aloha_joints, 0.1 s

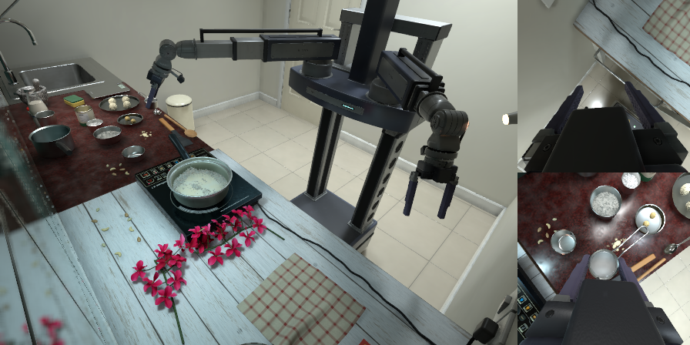R joints 28 102 123 -6 -65 14, 682 -531 1011, 33 -29 -90, -65 -76 0, 52. L joints 44 4 13 0 -71 0, 406 515 1000, 24 23 -94, 69 -72 0, 80. Torso joints 735. Camera 1112 606 1527, -55 -57 -61, -75 66 4
[0.772, 0.004, 0.013, 0.002, -1.236, -0.005, 1.00, 0.487, 0.102, 0.123, -0.109, -1.127, 0.246, 0.65, 0.735]

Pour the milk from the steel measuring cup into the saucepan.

[0.772, 0.004, 0.013, 0.002, -1.236, -0.005, 1.00, 0.484, 0.101, 0.122, -0.106, -1.127, 0.240, 0.53, 0.735]
